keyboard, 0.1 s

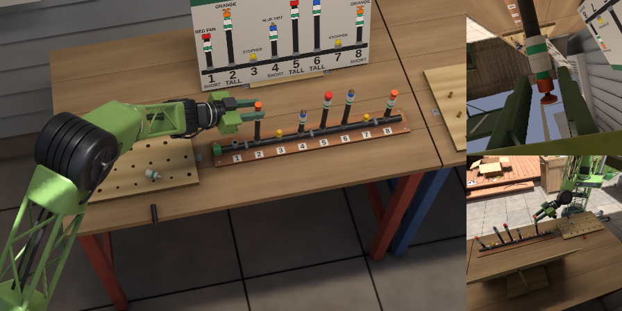R 55 1534 1027, 87 36 34, -37 0 93, 32. Base. Camera 1736, -1 87 50, 100 1 0

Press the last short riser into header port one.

> a1 s1 z3
